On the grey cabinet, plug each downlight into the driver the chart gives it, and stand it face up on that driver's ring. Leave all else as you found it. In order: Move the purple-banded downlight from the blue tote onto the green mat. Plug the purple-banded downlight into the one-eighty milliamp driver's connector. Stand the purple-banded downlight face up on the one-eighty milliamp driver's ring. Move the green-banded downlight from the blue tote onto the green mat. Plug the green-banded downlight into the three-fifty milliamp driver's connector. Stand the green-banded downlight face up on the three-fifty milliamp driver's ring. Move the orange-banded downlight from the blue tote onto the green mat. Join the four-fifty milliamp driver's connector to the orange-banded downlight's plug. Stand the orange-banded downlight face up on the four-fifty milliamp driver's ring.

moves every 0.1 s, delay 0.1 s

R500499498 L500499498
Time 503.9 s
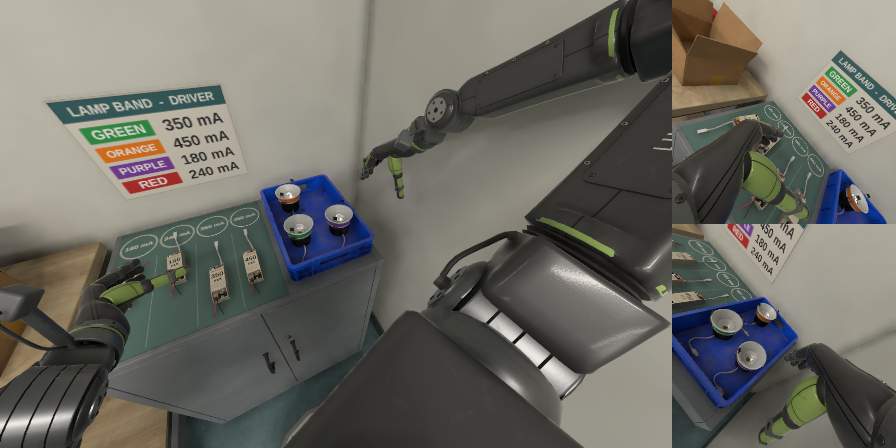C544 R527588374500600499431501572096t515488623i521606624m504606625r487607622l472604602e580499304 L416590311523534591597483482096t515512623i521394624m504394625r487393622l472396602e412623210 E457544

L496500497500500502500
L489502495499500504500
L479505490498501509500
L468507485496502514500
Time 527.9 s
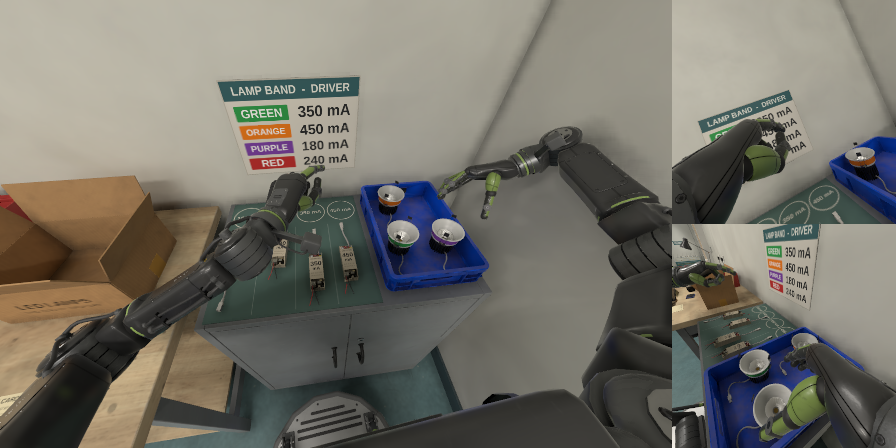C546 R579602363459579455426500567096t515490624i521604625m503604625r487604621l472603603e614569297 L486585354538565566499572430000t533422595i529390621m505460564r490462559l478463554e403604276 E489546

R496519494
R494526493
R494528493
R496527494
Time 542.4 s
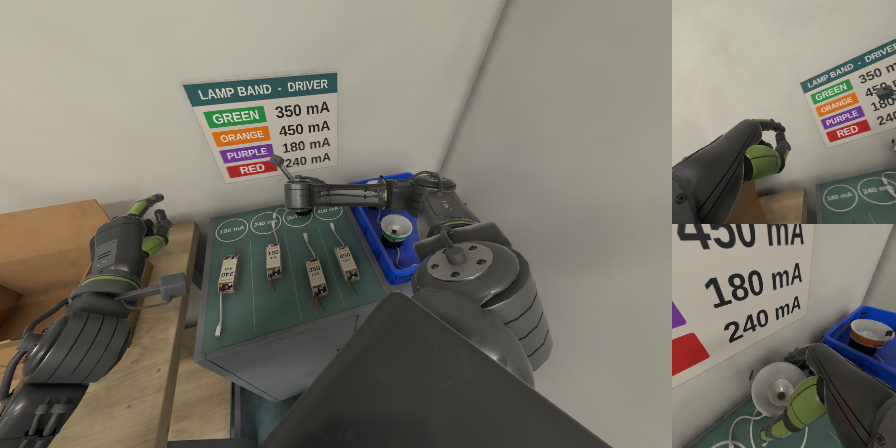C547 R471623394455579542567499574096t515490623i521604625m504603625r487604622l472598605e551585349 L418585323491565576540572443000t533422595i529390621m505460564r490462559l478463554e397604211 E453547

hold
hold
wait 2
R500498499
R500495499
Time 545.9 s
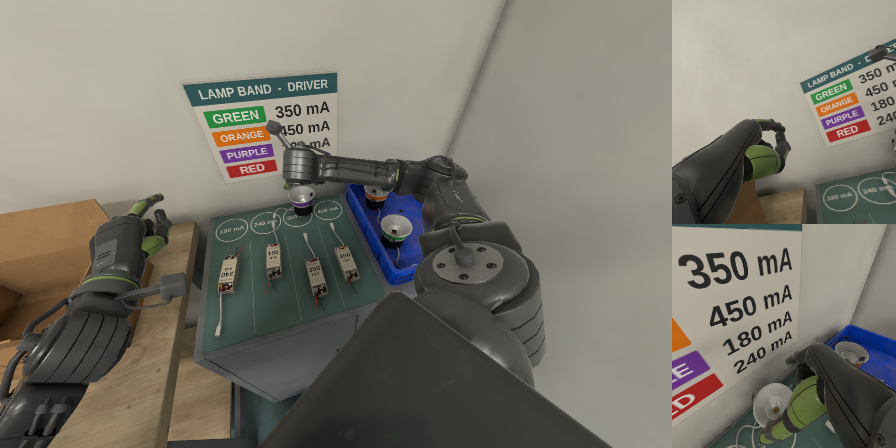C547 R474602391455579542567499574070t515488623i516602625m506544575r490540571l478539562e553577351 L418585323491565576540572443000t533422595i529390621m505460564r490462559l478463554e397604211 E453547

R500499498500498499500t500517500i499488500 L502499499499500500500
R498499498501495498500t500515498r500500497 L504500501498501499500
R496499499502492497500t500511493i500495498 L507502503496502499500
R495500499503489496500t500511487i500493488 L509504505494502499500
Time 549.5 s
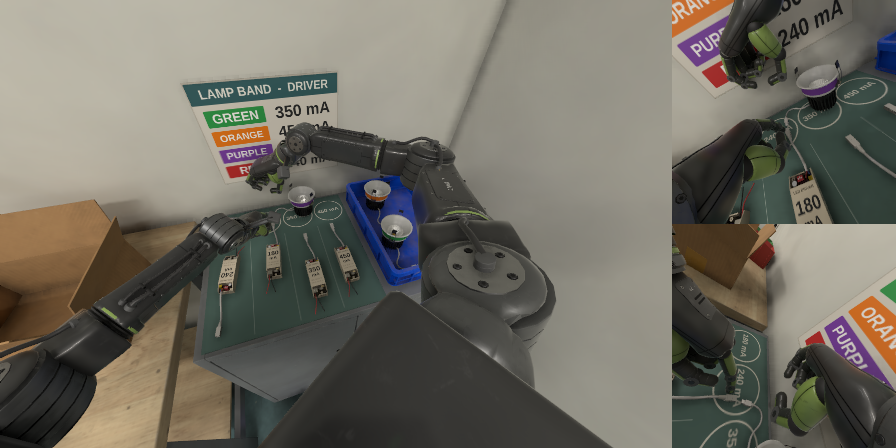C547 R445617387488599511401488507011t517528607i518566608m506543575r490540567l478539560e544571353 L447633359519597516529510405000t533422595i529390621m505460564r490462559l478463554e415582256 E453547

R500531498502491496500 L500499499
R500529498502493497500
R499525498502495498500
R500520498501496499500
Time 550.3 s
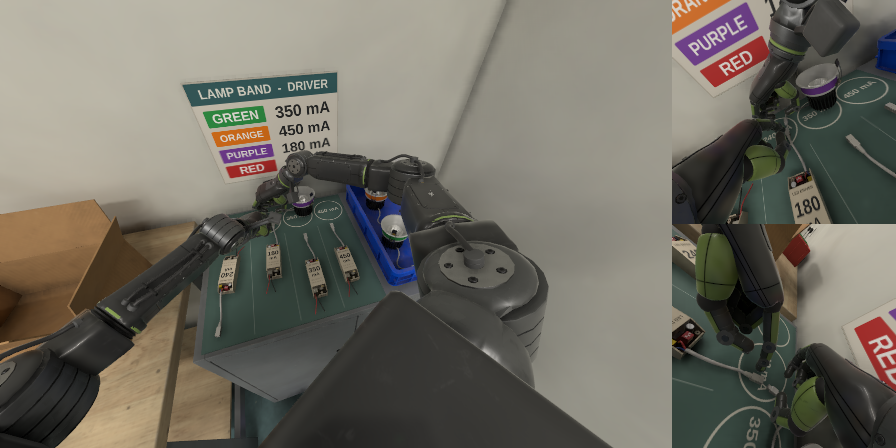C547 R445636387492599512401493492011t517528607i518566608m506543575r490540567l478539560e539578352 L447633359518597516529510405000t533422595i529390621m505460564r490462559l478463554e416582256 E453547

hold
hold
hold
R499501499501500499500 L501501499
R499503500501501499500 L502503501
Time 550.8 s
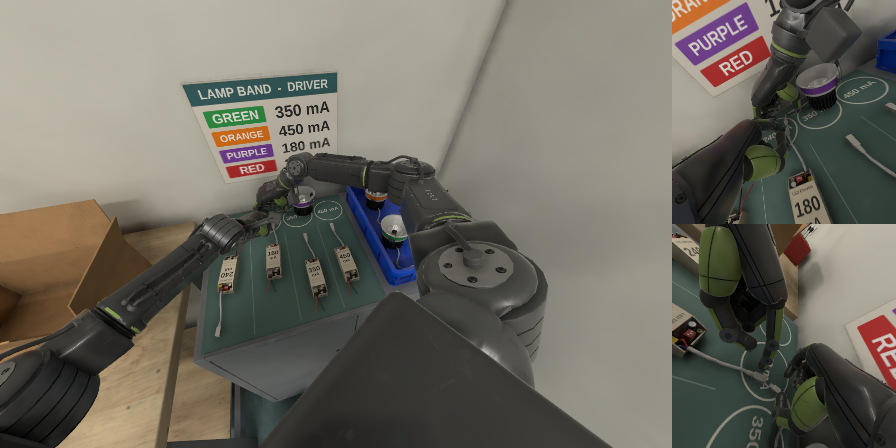C547 R445637387493599513401494492011t517528607i518566608m506543575r490540567l478539560e539578352 L447634359518597516529510405000t533422595i529390621m505460564r490462559l478463554e416582256 E453547

R499505500 L502504502
R500506500500501500500 L502505502
R500506500501501500500 L502505501
R500505499 L501504499
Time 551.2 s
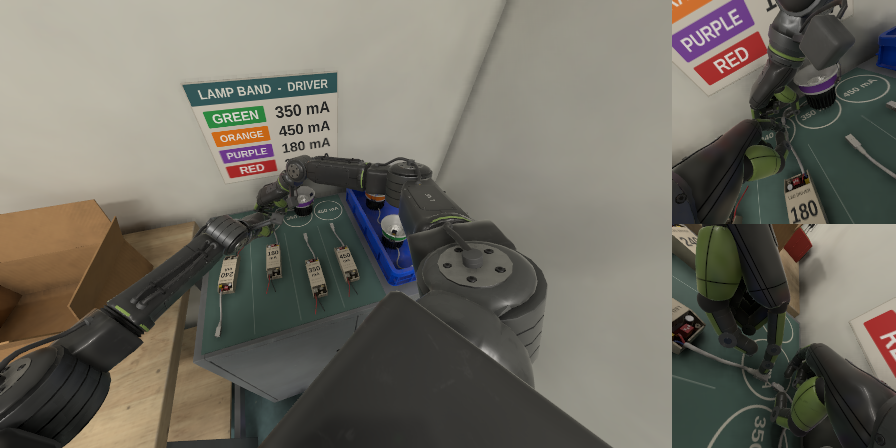C547 R445640388493599514400494494011t517528607i518566608m506543575r490540567l478539560e538579352 L448636361518597516529510405000t533422595i529390621m505460564r490462559l478463554e418583257 E453547

R501503498 L500504498
R501501498 L500504497
R500500499 L500503498
Rt500499500 L500502498
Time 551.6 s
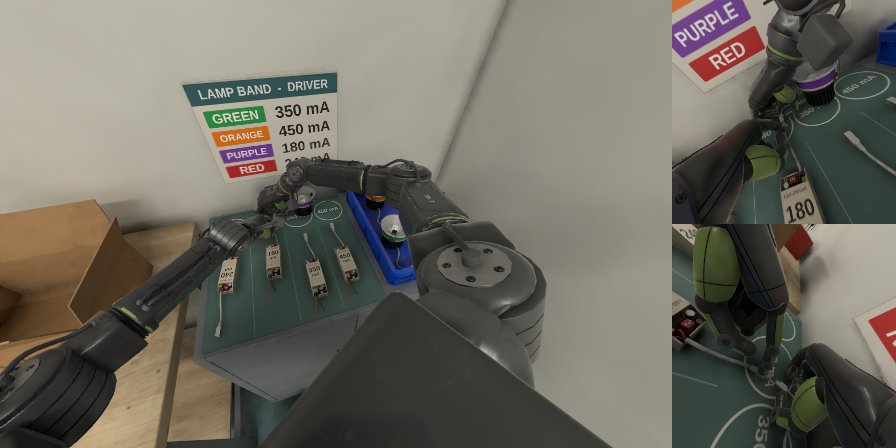C547 R445641388493599514400494494011t517528607i518566608m506543575r490540567l478539560e537580352 L447638361518597516529511405000t533422595i529389621m505460564r490462559l478463554e418585257 E453547

hold
Rt500499500 Li499501500
hold
Li499502500
Li499502501
L500503498
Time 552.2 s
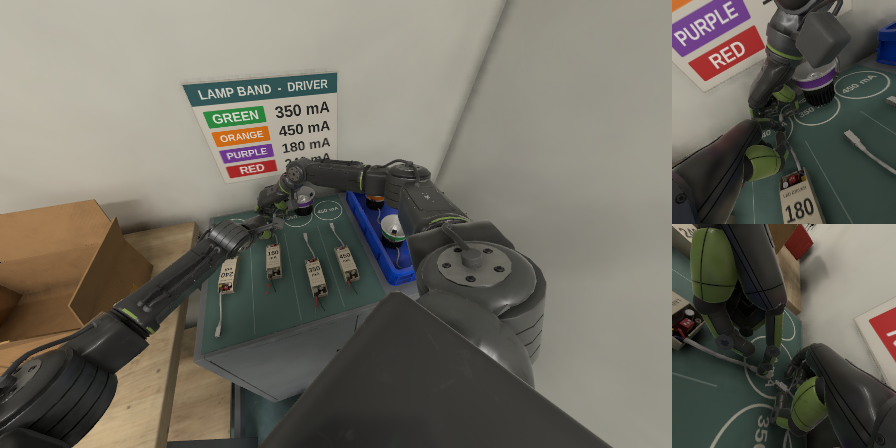C547 R445642388493599514400494494012t517528606i518566608m506543575r490540567l478539560e537580352 L447639361518597517529511405000t533422595i529389621m505460564r490462559l478463554e419585257 E453547

L500506498i499503501
L500508498
L500509498
L500510498
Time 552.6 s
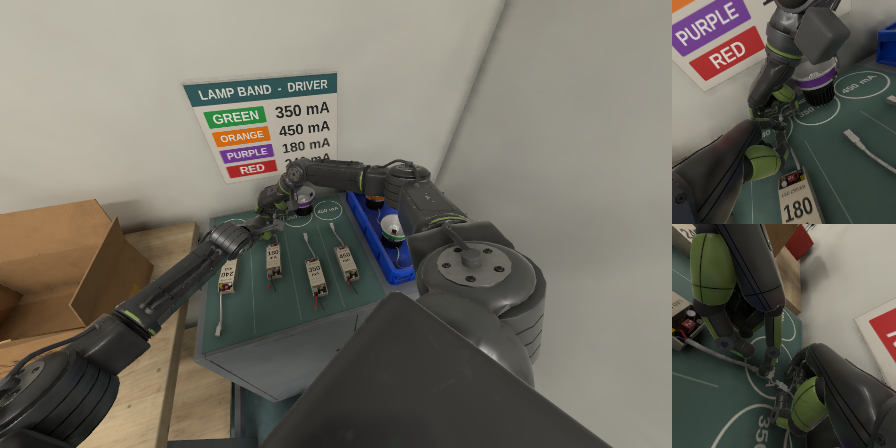C547 R445641389493599514400494494012t517528606i518566608m506543575r490540567l478539560e537580352 L448639361518596519529513405000t533422595i529388620m505460564r490462559l478463554e419586258 E453547

L500511498i499504502
hold
hold
hold
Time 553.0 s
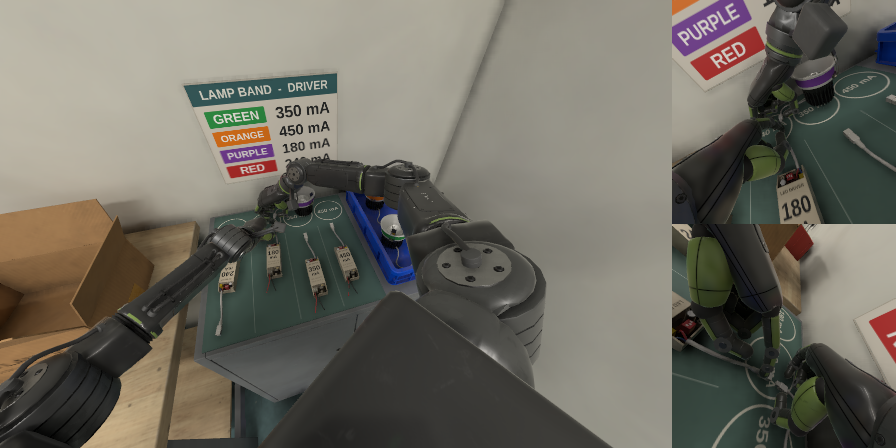C546 R445642389493599514400494494012t517528606i518566608m506543575r490540567l478539560e537580353 L447640362518596521529515405000t533422595i530386619m505460564r490462559l478463554e419587258 E453547

hold
Rt500505500i500495500 L500510498i497506503
L500511498
R500500500i500494500 L500512498i497507504
Ri501494500 Li497508504
Rt500501500i501494500 L499513498i497510504
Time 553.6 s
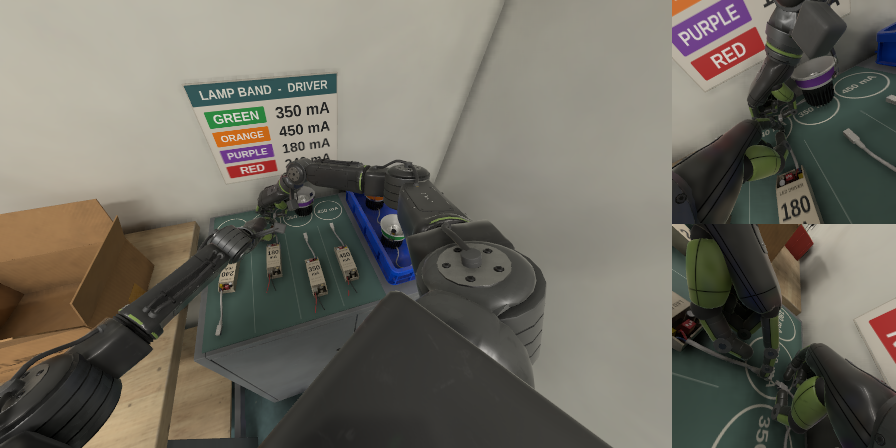C546 R444642389493599514400494494005t517532606i518561608m506543575r490540567l478539560e536581353 L447640362518596521529516405000t533422595i530386620m505460564r490462559l478463554e419587258 E453547

Rt500498500i501494499 Li497509504
Rt500496500i500494500 Li497509504
R500500500i500495500 L500514497i496510504
Rt501507498i501495497m500500498r500500498l500500499
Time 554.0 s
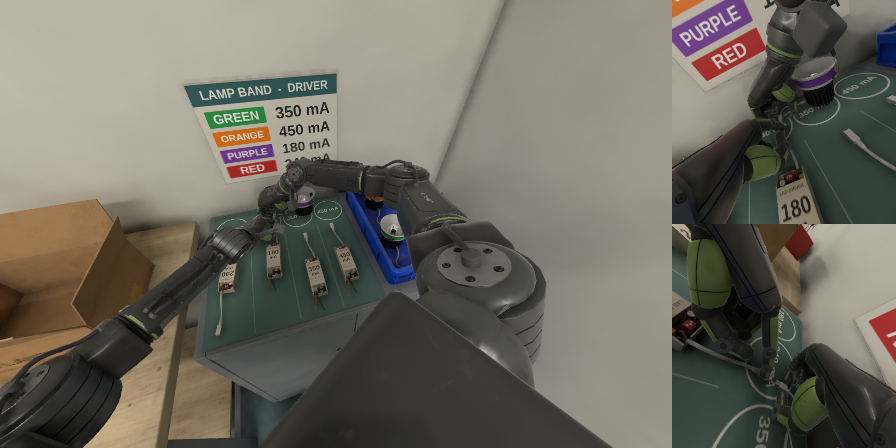C546 R444642389493599514400494494003t517530606i519554608m506543574r490540567l478539560e536581353 L447640362518596522528516406000t533422595i530386620m505460564r490462559l478463554e419588258 E453547

Rt501515494i502490492m500500497r500500497l501500497
Rt501516493m500500497 Li496511504
Ri502488492m500500497r500500497l501501497
Rt501513493m500500497r500500497l501501497 Li496512504
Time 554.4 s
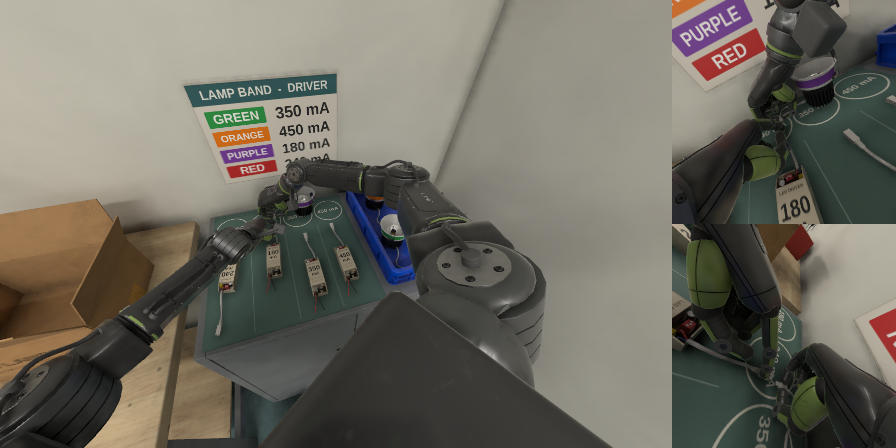C546 R444641389493599514400494494000t518534606i521553608m506543571r490540564l479539557e536581353 L447640362518596523529517406000t533422595i530386620m505460564r490462559l478463554e419588258 E453547

Rt501513493i501487491m500500497r500500497 Li496513504
Ri502486490m500500497r500500497l500500498 Li496514505
Rt502514492m500500497r500500497l500500498 L499514497i495516505
Ri503485490m500500497l500500498 Li495517505
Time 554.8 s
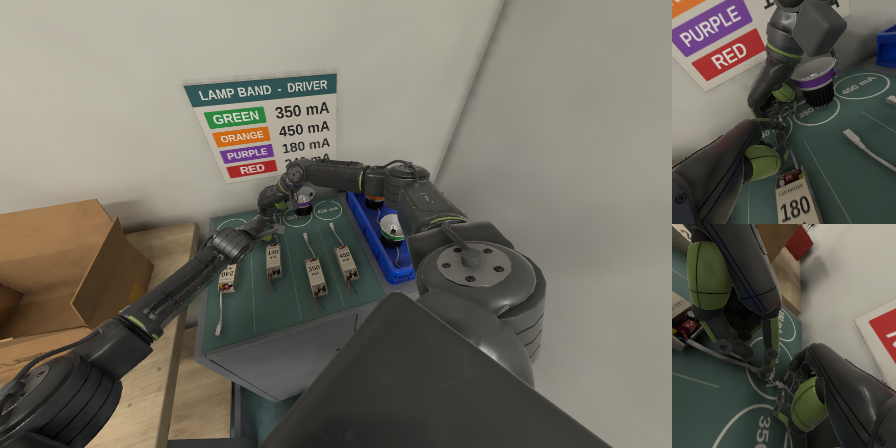C546 R444641389493599514400494494000t517534606i520554608m506543567r490540560l479540554e536581353 L447640363518596523528517406000t533422595i529387620m505460564r490462559l478463554e419588258 E453547

Rt502515492m500500497r500501497l500501498
Rt502515491i503485489 Li495518505
R499501500500498500500t502516490i504484488m500501498l500501499
R498501498500495500500t502517489i504483487r500501499l500501499 Li495518505
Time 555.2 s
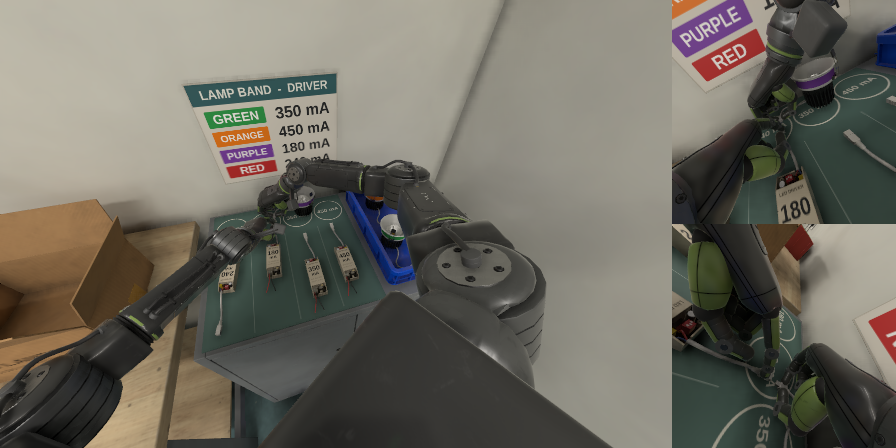C546 R444641389493599514400494493000t517534607i519554608m506544564r490541557l478541552e536581353 L447640363518596523528517406000t533422595i529387620m505460564r490462559l478463554e419588258 E453547

R497501497499492499500m500501499 L500515496i495519505
R496501497499491499500m500501499r499502499
R496501496500493500500 Li496519506
R498501495
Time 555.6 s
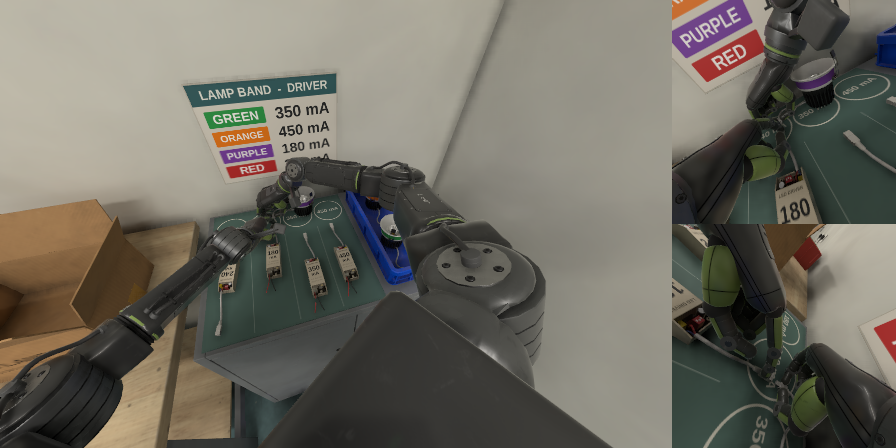C546 R443641388492599513402494482000t517534607i519554608m506545563r490542556l478542551e534582353 L447640363518596523528517406000t533422595i529388620m505460564r490462559l478463554e419588258 E453547

R499501495 Li496519506
R500501497 Li496521506
hold
Li496522506
hold
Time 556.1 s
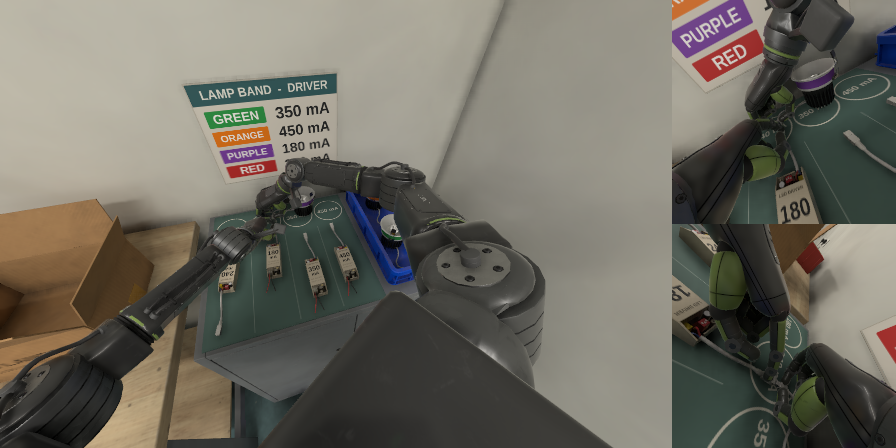C546 R443641387491599513402494481000t517534606i519554608m506545563r490543556l478542551e534582353 L447640363518596523529517406000t533422595i529389621m505460564r490462559l478463554e419588258 E453547

Li496522506
Li496523506
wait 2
R500500499500498500500 Li495524505
R500500498500497500500
R500500498
R500500498500499500500
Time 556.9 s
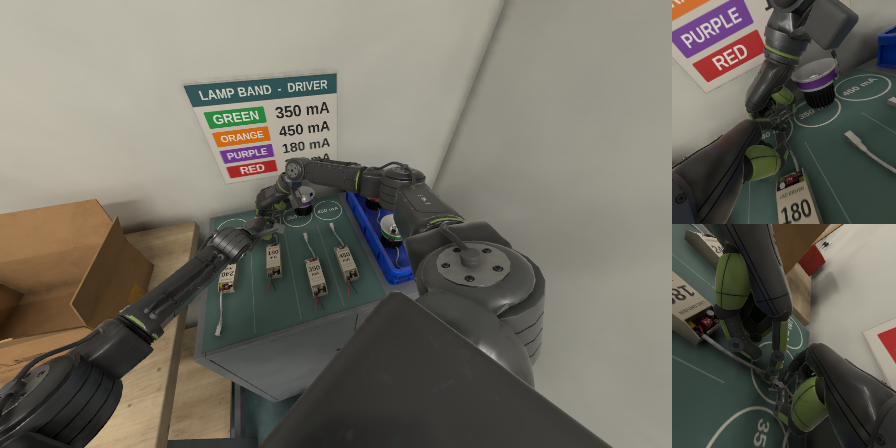C546 R443641387491599513402494479000t517534607i519554608m506545563r490543556l478542551e534582352 L447640363518596523529518406000t533422595i529389621m505460564r490462559l478463554e419588258 E453547

Li495524505
hold
Li495524506
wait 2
Li495525506
R501500500500499500500
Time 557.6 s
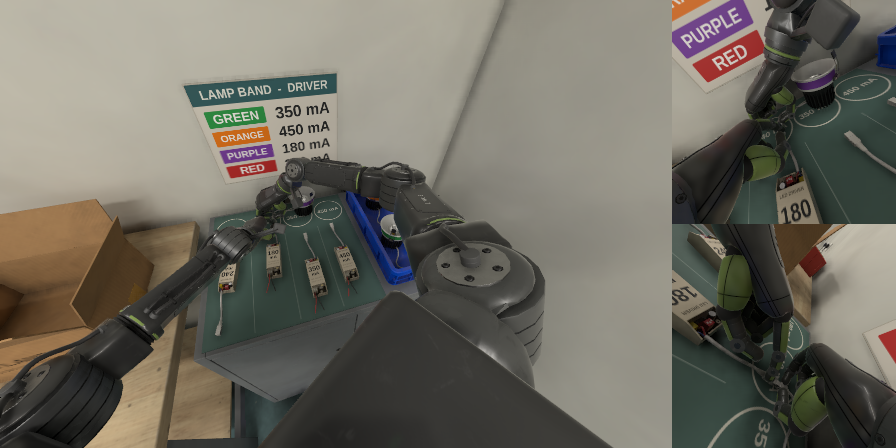C546 R443641386491599513403494478000t517534607i519554608m506545563r490543556l478542551e534582353 L447640363518596523529518406000t533422595i529389621m505460564r490462559l478463554e419588258 E453547

Li495525505
hold
hold
Li495525505
hold
Li495526505
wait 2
R499500503
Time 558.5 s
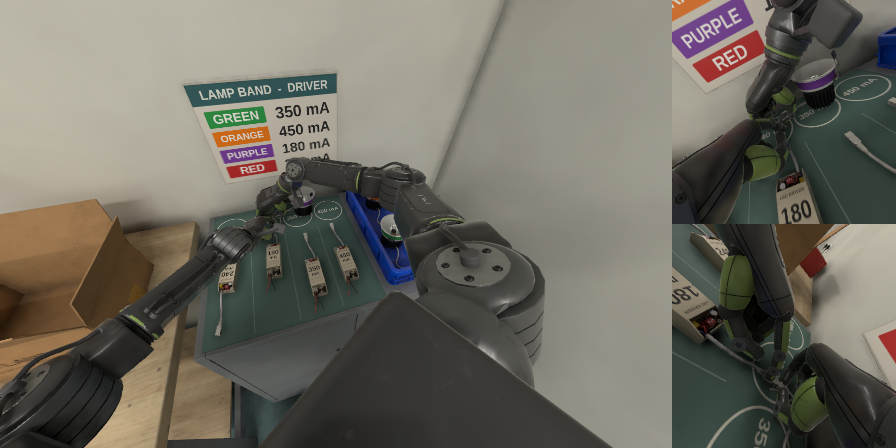C546 R444641386491599513403494477000t517534606i519554608m506545563r490543556l478542551e535582352 L447640363518596523529518406000t533422595i529390621m505460564r490462559l478463554e419588258 E453547

R498500505500499500500
R497499503500496500500
R497499499500493500500
R496500499500491500500
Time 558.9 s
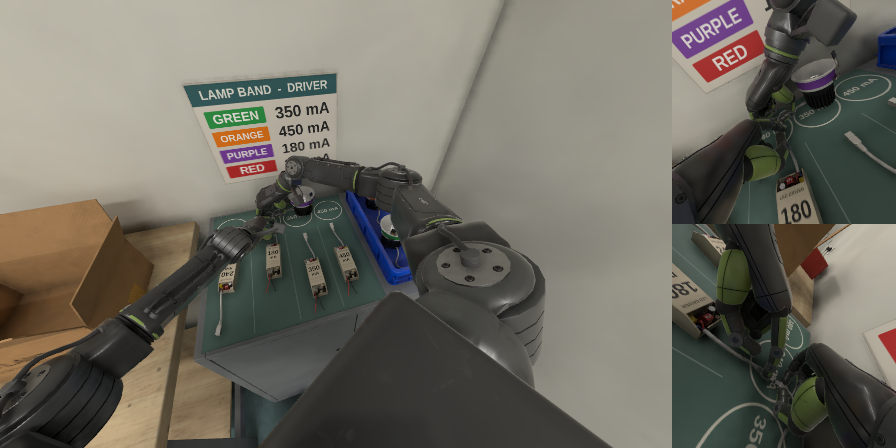C546 R443641387490599512404494472000t518534607i519554608m506545563r490543556l478542551e532582352 L447640363518596523529518406000t533422595i529390621m505460564r490462559l478463554e419588258 E453547

R496500500500492500500
R497500499500495500500e493497501 L500516494
R499500497 Li495526505
R500500497
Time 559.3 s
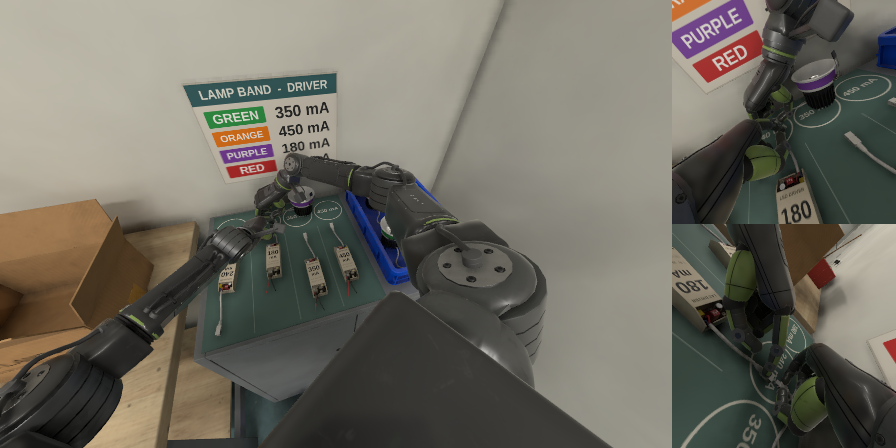C546 R442641387489599511407494465000t518534607i519554608m506545563r490543556l478542551e529582352 L447640363518596523529518406000t533422595i529390621m505460564r490462559l478463554e419587258 E453547

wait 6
Li496526505
hold
R500499500500499500500
hold
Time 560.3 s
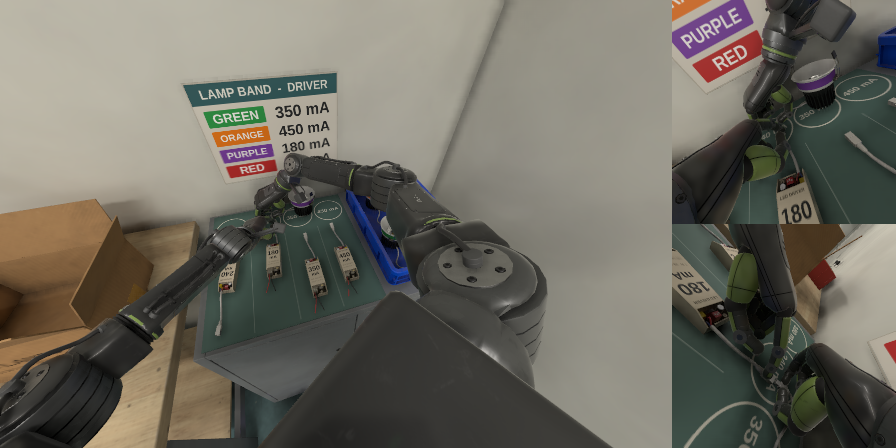C546 R442641387489599511407494465000t518534607i519554608m506545563r490543556l478542551e529582352 L447640363518596523529517406000t533422595i529390621m505460564r490462559l478463554e419587258 E453547

hold
hold
hold
Li495526506
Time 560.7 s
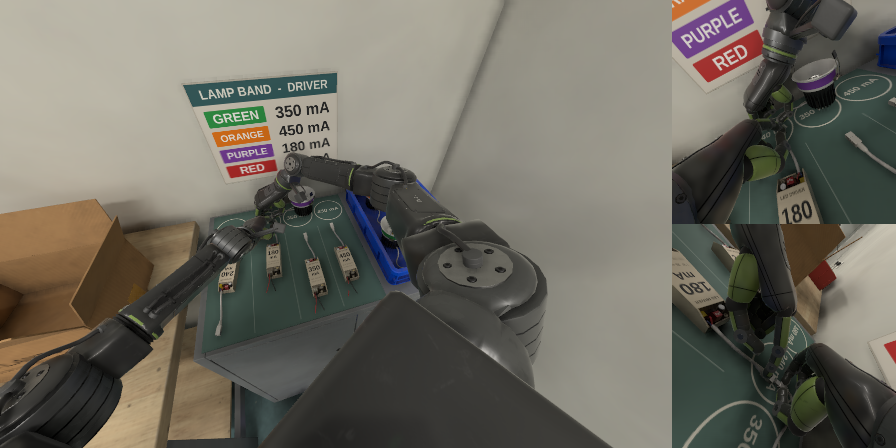C546 R442641387489599511407494464000t518534607i519554608m506545563r490543556l478542551e529582352 L447640363518596523529517406000t533422595i529390621m505460564r490462559l478463554e419587258 E453547

hold
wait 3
R499500501 Li494526505
hold
Li494525505
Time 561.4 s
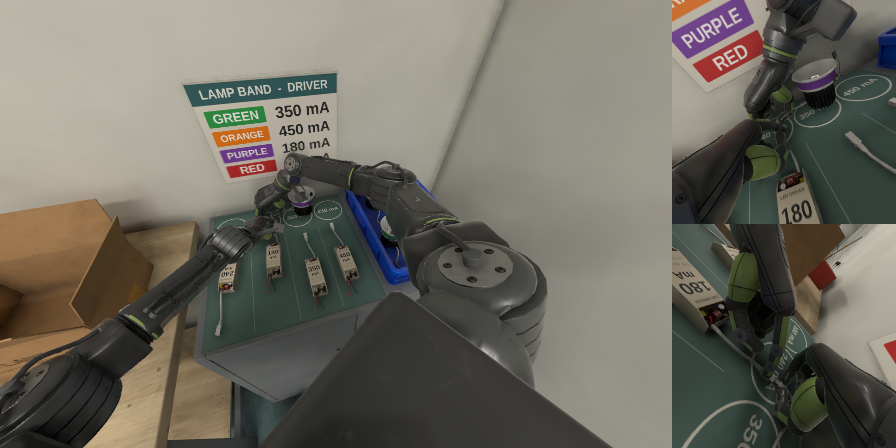C546 R442641387489599511407494464000t518534607i519554608m506545563r490543556l478542551e529582352 L447640363518596523529517406000t533422595i529390622m505460564r490462559l478463554e419587258 E453547

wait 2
R500500499
hold
R501500498 Li496525504
R501500496
R501500496500501500500
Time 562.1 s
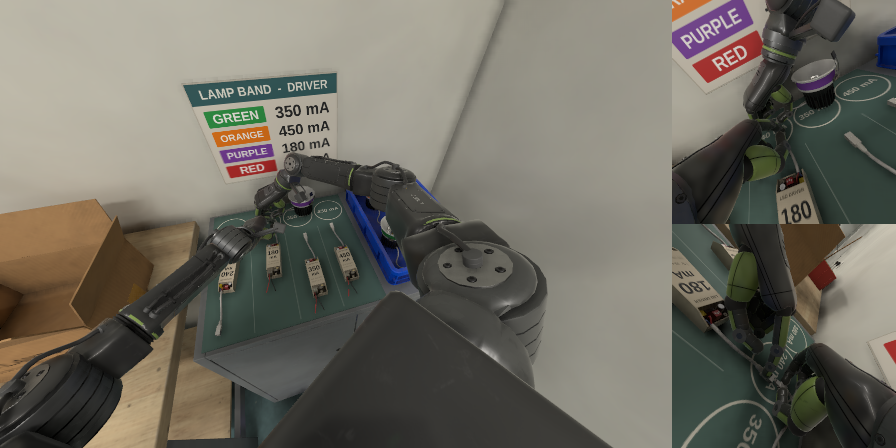C546 R443641386489599511407494464000t518534607i519554608m506545563r490543556l478542551e530582352 L447640363518596523529517406000t533422595i529390621m505460564r490462559l478463554e419587258 E453547

R501500496500502500500
R501500496 Li495526505
hold
hold
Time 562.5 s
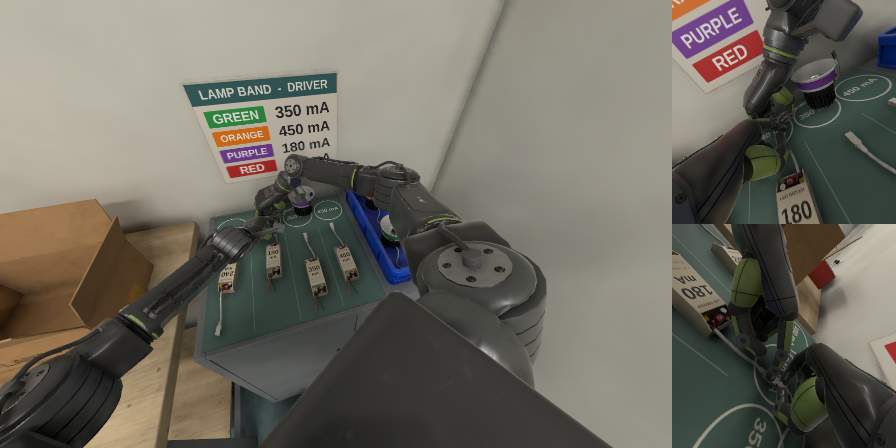C546 R443641385489599511406494466000t518534607i519554608m506545563r490543556l478542551e532582352 L447640363518596523529517406000t533422595i529390621m505460564r490462559l478463554e419587257 E453547

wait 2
R500500497
R501500494499501499500
R502501492498502499500
R502501491498503499500 Li495526505
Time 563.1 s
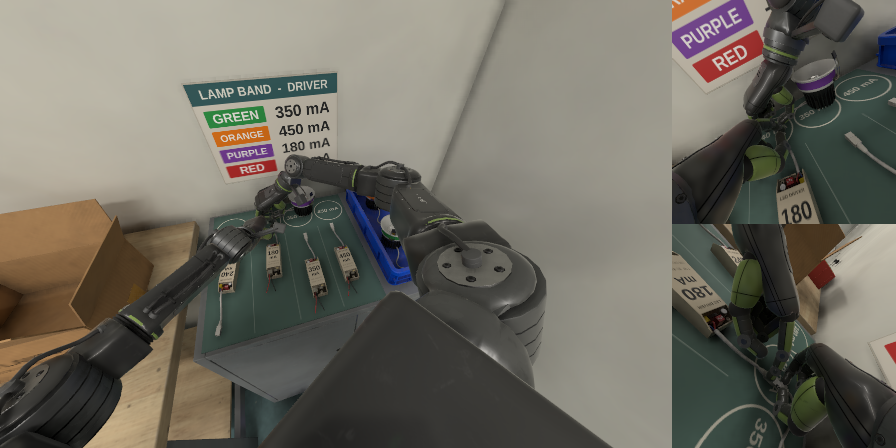C547 R443641385490599511406494467000t517534607i519554608m506545563r490543556l478542551e533581352 L448640363518596523529518406000t533422595i529391621m505460564r490462559l478463554e419587257 E453547

R502501491498502499500 L500516493i495526505
R501501491498499499500
R500501492498496499500 L500515493
R500501493499495500500i504482486 Li495526505
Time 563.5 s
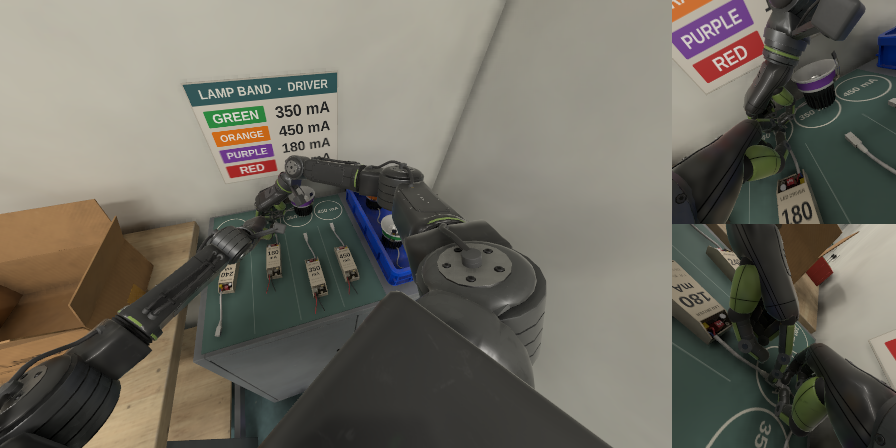C547 R444641383491599508405494468000t515535607i519554609m506545563r490543556l478542551e533581352 L448639362518596523528518406000t533422595i529392622m505460564r490462559l478463554e418587257 E453547

Li495525505
R501501494500501500500
Li495524505
R502501493 Li495523505
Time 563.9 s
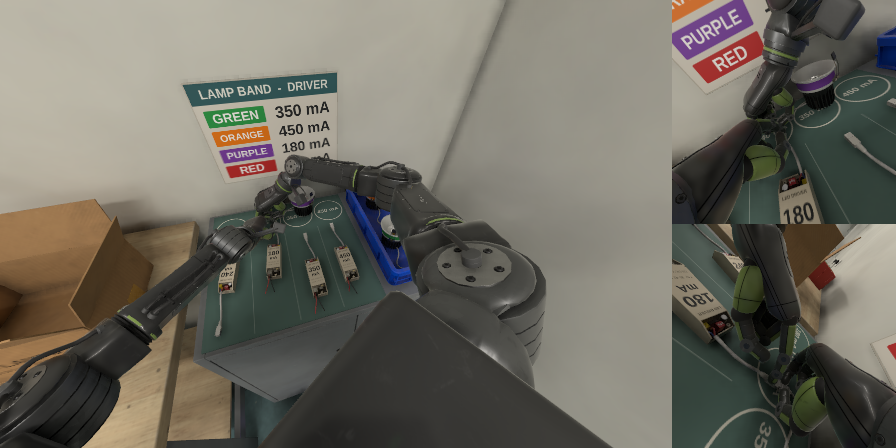C547 R444641383490599508406493468000t515535606i519554609m506545563r490543556l478542551e533581352 L448639362518596523528517406000t533422595i529393622m505460564r490462559l478463554e418587257 E453547

R502501493499500499500 Li495522505
L499516494i495521505
L499515494
Li495522504
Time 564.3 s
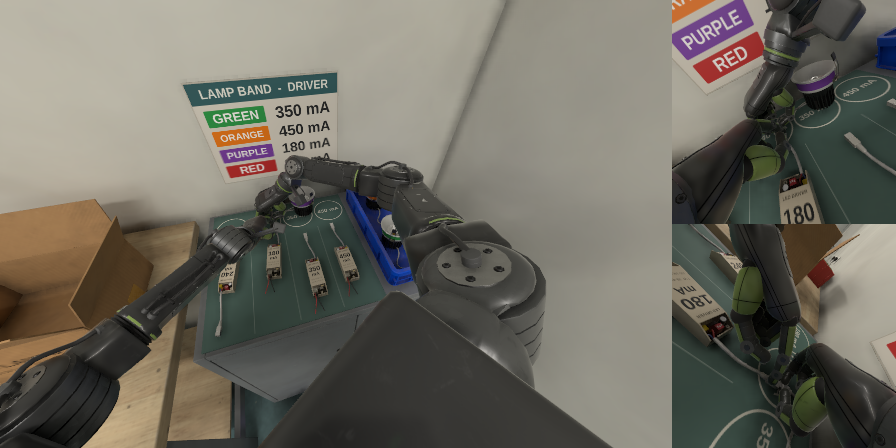C547 R444641383491599508405494469000t514535606i519554609m506545563r490543556l478542551e533581352 L448639362518596523528517406000t533422595i529393623m505460564r490462559l478463554e418587257 E453547

Li495521504
hold
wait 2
R501501493499501499500 Li495520504
R502501492498505499500
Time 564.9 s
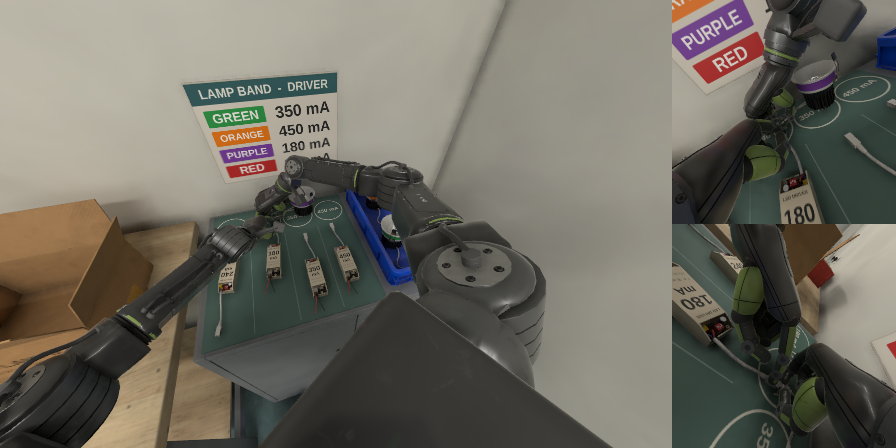C547 R444641383491599507405494470000t514535606i519554609m506545563r490543556l478542551e533581352 L448639362518596523528517406000t533422595i529393623m505460564r490462559l478463554e418587257 E453547

R503501492498508499500 Li495519503
R503501491498506499500 Li495516503
R502501492498500499500 Li495518503
R501501494499496499500 Li495515503
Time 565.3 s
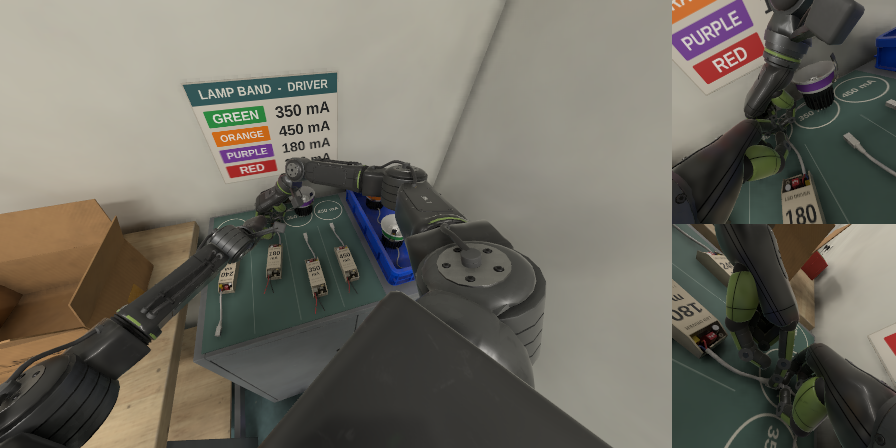C547 R444641382492600506403494477000t514535606i519554609m506545563r490543556l478542551e535581352 L448639362519596523528517406000t533422595i529395623m505460564r490462559l478463554e418587257 E453547

R500501494499493499500 Li495514503
R500501493 Li495513503
R501501493500501500500
R502501493500503500500 L498515495i495512502
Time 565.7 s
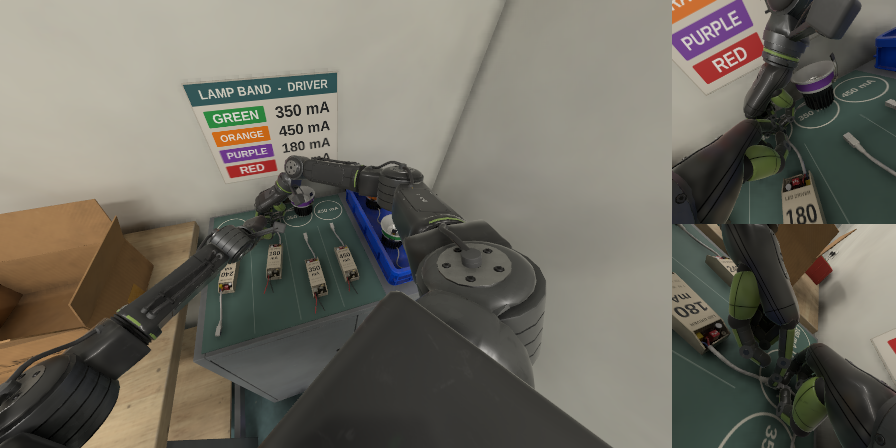C547 R444641382492600505404494474000t514535606i519554609m506545563r490543556l478542551e534581352 L448639362519596523528517406000t533422595i529395623m505460564r490462559l478463554e418587257 E453547

Li495511502
Li495510502
Li495509503
hold
L498515495i495508503
hold
Li494508502
hold
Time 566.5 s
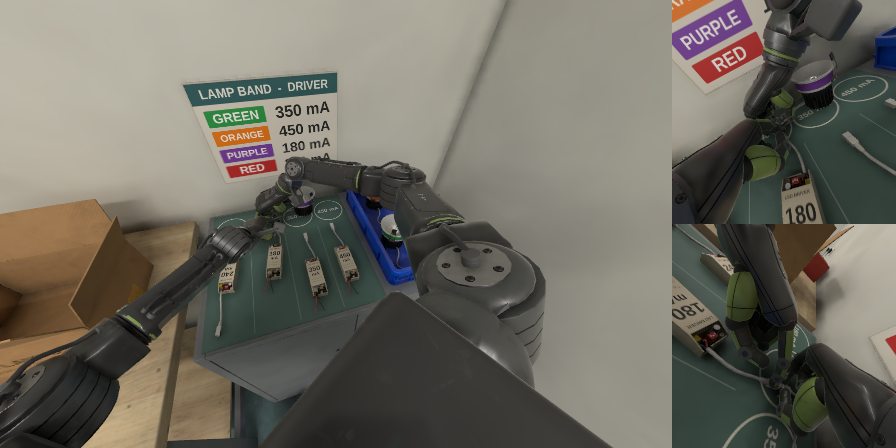C547 R444641382492600505403494475000t514535606i519554609m506545563r490543556l478542551e535581352 L448639362519596523528517405000t533422595i529393622m505460564r490462559l478463554e418587257 E453547

R501501495 Li494507502
R499501498
R498501501
R498501504500500500500
R497501508 Li495508503
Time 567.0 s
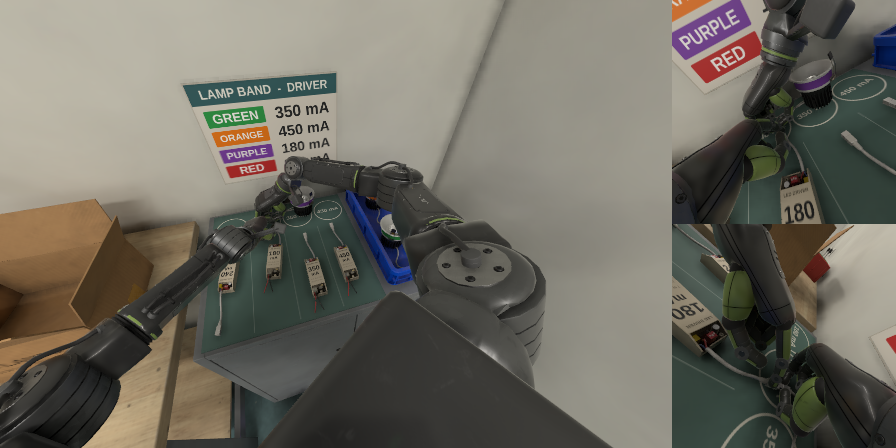C546 R443641383493600504403494475000t514535606i519554609m506545563r490543556l478542551e532582353 L448639362518596522528517405000t533422595i528390621m505460564r490462559l478463554e418587258 E453547

R496501512
R496501510 L496515497
Li496509503
R499501502
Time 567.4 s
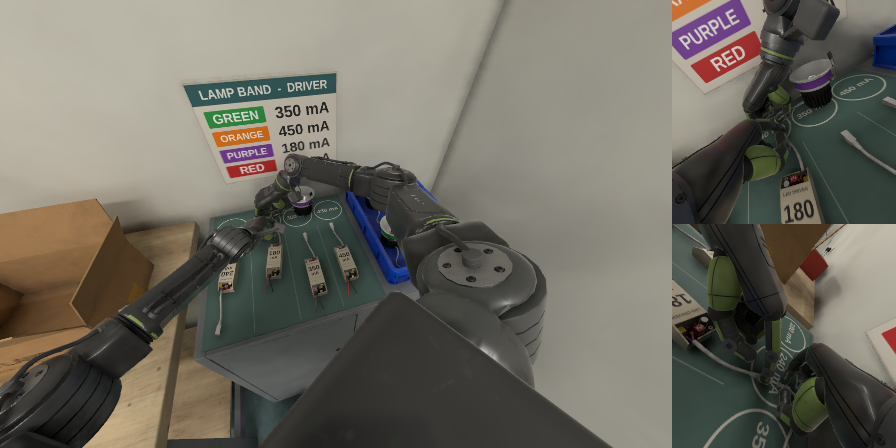C546 R442641386492600505403494475000t514535606i519554609m506545563r490543556l478542551e529582353 L448640362518596522528517405000t533422595i529390621m505460564r490462559l478463554e418587258 E453547

hold
hold
L497515498i495510503
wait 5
R499501500
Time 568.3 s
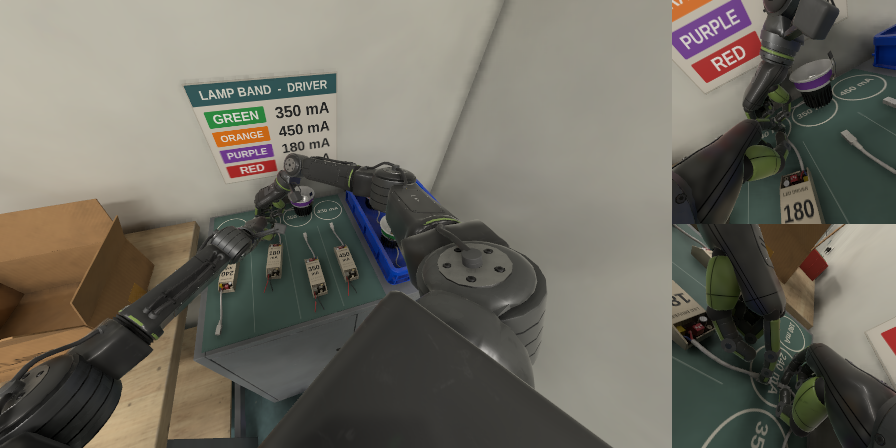C546 R442641387492600505403494475000t514535606i519554609m506545563r490543556l478542551e529582353 L448640363518596523528517405000t533422595i529390621m505460564r490462559l478463554e418588258 E453547

R499501499
R500501498500501500500 Li495510504
R500501496500502500500
R500501497
